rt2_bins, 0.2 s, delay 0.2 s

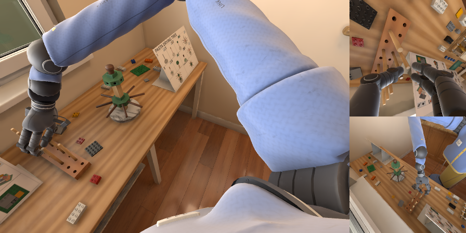R 596 314 177, -14 53 -84, -84 39 38, 18, tips 0 -21 177, 15 19 178, -15 19 178. Base. Camera 128 -33 689, 59 -26 -76, -40 -91 0

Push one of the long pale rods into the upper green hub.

0 128 128 127 128 128 128 224 128 128 128 128 128 128 128 128 128 128 128 128
